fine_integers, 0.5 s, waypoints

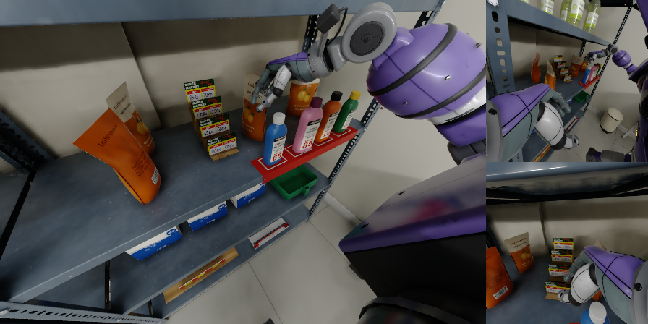R 469 -275 214, 16 58 -80, 98 -17 7, 10, tips 15 29 125, 15 64 125, 6 44 74, -10 40 66. L 242 280 213, -41 -58 -71, -82 58 0, 46, tips 15 -16 124, 23 -78 126, 6 -77 125, -10 -40 66. Base. Head -31 44. Camera 158 -42 388, 61 -37 -70, -52 -85 0
46860,-27465,21433,-20326,-17528,-7415,987,1489,2883,12455,1532,6365,12510,613,4376,7441,-991,4045,6638,24162,28036,21346,11053,-21390,4559,4622,1490,-1624,12425,2323,-7754,12587,574,-7737,12515,-1003,-4042,6620,0,0,0,-5490,7734

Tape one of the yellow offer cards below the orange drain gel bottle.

54595,-23363,15241,-20687,-20542,-5949,981,1479,2898,12453,1552,6383,12551,601,4394,7478,-990,4047,6664,24144,28019,21404,11057,-21389,4579,4654,1502,-1592,12426,2364,-7815,12566,571,-7709,12508,-1005,-4041,6629,-3,0,0,-5479,7733
